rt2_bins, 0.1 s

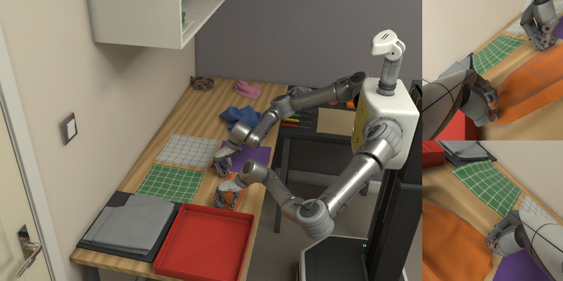R 668 -3 18, -24 1 -97, 97 0 -24, 0, tips 19 53 131, 26 58 136, 6 45 130, -11 52 132. L 636 211 20, -1 0 -100, -99 14 1, 23, tips 15 -31 134, 25 -70 136, 6 -71 136, -12 -71 131. Base. Camera 493 1594 1195, 13 -84 -53, -99 -15 0

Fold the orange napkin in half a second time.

0 128 128 128 128 128 128 255 128 128 128 128 128 128 128 128 128 128 128 128 128 128 127 128 124 128 198 128 128 128 128 128 128 128 128 128 128 128 128 128 128 128
